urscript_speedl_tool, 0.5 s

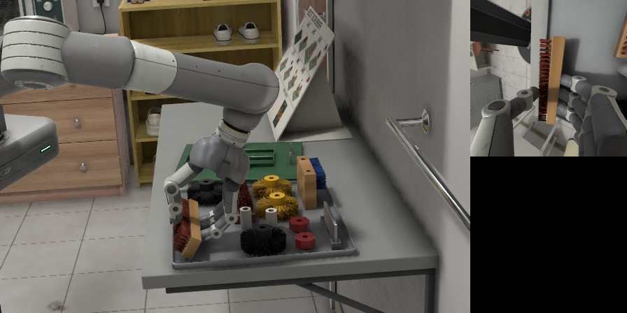R -117 629 1359, -46 89 -2, 88 46 9, 33, tips 0 -29 175, 30 27 178, 0 27 178, -30 27 178. Camera 690, -2 35 94, 100 5 0

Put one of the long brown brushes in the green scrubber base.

speedl(in_tool([-0.001, 0.011, 0.010, 0.57, -0.01, 0.07]), a=5)
rq_move(225)
set_thumb([0.000, 0.000, 0.000])
set_index([0.000, 0.000, 0.000])
set_middle([0.000, 0.000, 0.000])
set_ring([0.000, 0.000, 0.000])
